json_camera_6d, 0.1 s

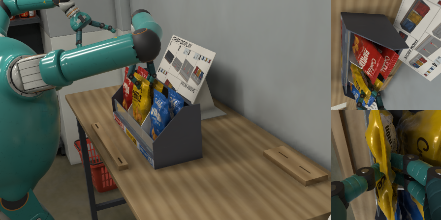R -85 -87 1619, -1 95 31, 93 -10 35, 1, tips 0 -9 144, 12 8 145, -12 10 146. L -276 -276 1870, 62 76 18, 69 -64 33, 126, tips 0 87 139, 12 -85 140, -12 -85 140. Base. Camera 672, -7 -93 -36
{"right": {"position": [-0.085, -0.087, 1.619], "rotation": [-0.367, -0.297, 0.882, 0.930, -0.103, 0.352], "gripper": 0.001, "thumb": [0.000, -0.009, 0.144], "index": [0.012, 0.008, 0.145], "middle": [-0.012, 0.010, 0.146]}, "left": {"position": [-0.276, -0.276, 1.870], "rotation": [-0.365, 0.086, 0.927, 0.691, -0.643, 0.331], "gripper": 0.126, "thumb": [0.000, 0.087, 0.139], "index": [0.012, -0.085, 0.140], "middle": [-0.012, -0.085, 0.140]}, "base": [0.000, 0.000, 0.000]}

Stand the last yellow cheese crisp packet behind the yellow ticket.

{"right": {"position": [-0.080, -0.076, 1.625], "rotation": [-0.352, -0.304, 0.886, 0.934, -0.054, 0.353], "gripper": 0.000, "thumb": [0.000, -0.005, 0.142], "index": [0.012, 0.004, 0.144], "middle": [-0.012, 0.004, 0.144]}, "left": {"position": [-0.276, -0.275, 1.870], "rotation": [-0.365, 0.086, 0.927, 0.691, -0.642, 0.332], "gripper": 0.126, "thumb": [0.000, 0.087, 0.139], "index": [0.012, -0.086, 0.139], "middle": [-0.012, -0.085, 0.140]}, "base": [0.000, 0.000, 0.000]}
